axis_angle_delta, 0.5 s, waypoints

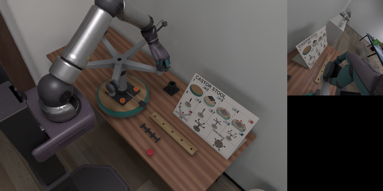R 616 18 411, 3 -1 -100, -4 -100 1, 40, tips 15 16 124, 24 63 126, 6 77 125, -10 42 56, -22 42 51. Base. Camera -88 -613 1307, 43 47 -77, 74 -67 1

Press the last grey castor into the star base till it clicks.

position: 0.1 -0.2 -0.7; rotation: 0.92 0.07 -0.39 0.2; gripper: 2.5; thumb: 0.3 3.7 -1.1; index: -0.3 -1.9 -0.7; middle: 0.0 -1.7 -0.5; ring: 0.0 0.0 0.0; little: 0.0 0.0 0.0
base: 0.0 0.0 0.0
